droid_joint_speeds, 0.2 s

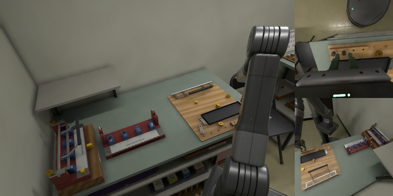R joints 78 46 85 0 49 -41, 105 -518 82, 0 0 -100, 59 81 0, 28. Torso joints 485. Base. Camera 107 386 851, 47 -62 -63, -84 -54 -10

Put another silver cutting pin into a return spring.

[0.00, 0.03, 0.00, 0.00, -0.04, 0.00, 0.74, -0.001, 0.000, 0.000, 0.00]
